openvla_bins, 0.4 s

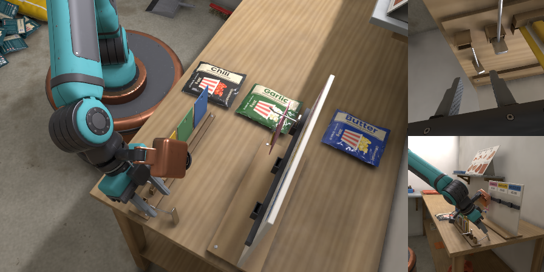R -98 135 689, 50 68 53, 44 -73 52, 44. Camera 730, 7 -55 -83

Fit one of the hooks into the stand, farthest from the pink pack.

143 148 143 128 128 128 102
